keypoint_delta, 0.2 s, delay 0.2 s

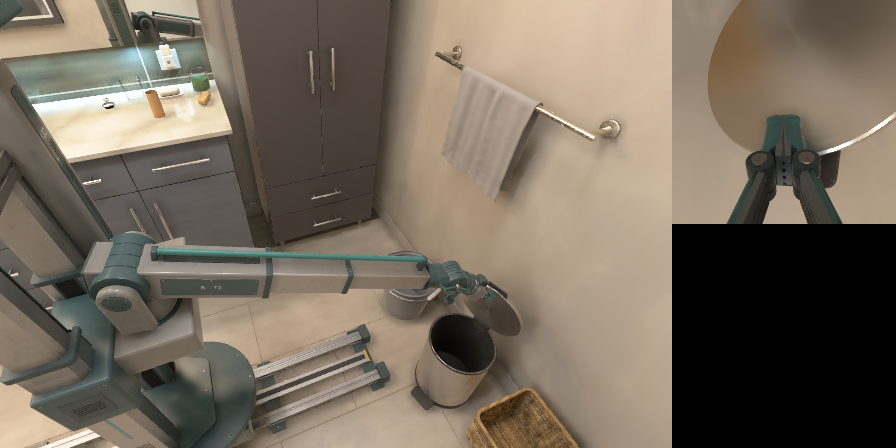R 521 978 675, 75 65 14, -18 0 98, 0. Base. Camera 1559, 0 69 73, 100 0 0

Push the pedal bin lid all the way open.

R545490530490510502489510502
